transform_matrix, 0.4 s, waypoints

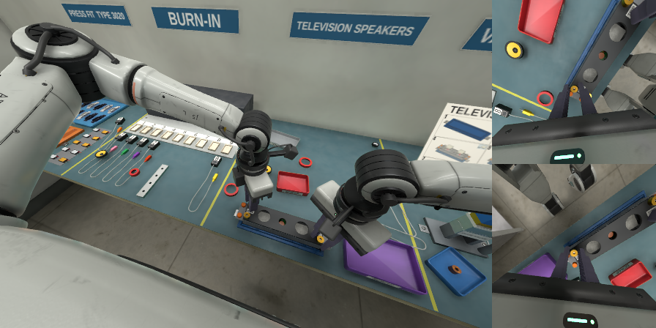R 338 -115 58, 0 0 -100, 70 71 0, 23. L 384 84 58, 0 0 -100, -80 -60 0, 23. Base. Camera 145 24 498, 64 21 -74, 31 -95 0
right matrix: -0.712 0.702 0.001 0.338 0.702 0.712 -0.002 -0.115 -0.002 -0.001 -1.000 0.058; gripper: 0.023
left matrix: 0.595 -0.804 0.003 0.384 -0.804 -0.595 -0.004 0.084 0.005 0.000 -1.000 0.058; gripper: 0.023
base: 0.000 0.000 0.000

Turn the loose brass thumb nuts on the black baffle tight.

right matrix: -0.999 -0.043 0.002 0.338 -0.043 0.999 0.000 -0.115 -0.002 0.000 -1.000 0.058
left matrix: 0.994 -0.113 0.004 0.384 -0.113 -0.994 -0.001 0.084 0.004 0.000 -1.000 0.059
